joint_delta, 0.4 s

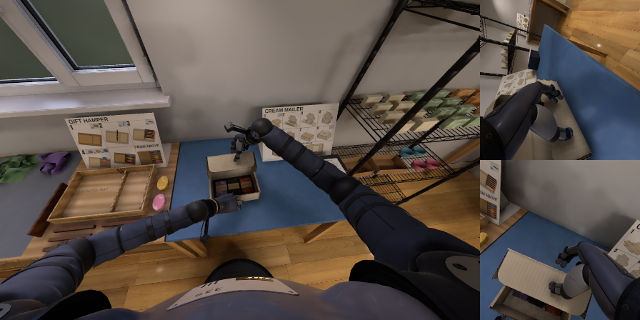R joints 46 21 -51 90 41 -74 52, 575 -26 213, -20 33 -92, 98 8 -19, 38, tips 16 19 125, 23 73 125, 6 72 125, -10 40 66, -21 39 60. L joints 28 34 -77 101 18 -32 -22, 422 18 44, 53 0 -85, 0 100 0, 63, tips 15 -8 124, 24 -85 125, 6 -86 125, -10 -40 66, -21 -39 59. Torso joints 810. Base. Head -5 52. Camera 123 -8 755, 61 -5 -79, -9 -100 0

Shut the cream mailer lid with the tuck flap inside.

R496500498499493508500498t498502499i500500501r500500500l500500500 L501500499499502501499501t500500500r500500500l500500500 B500500500
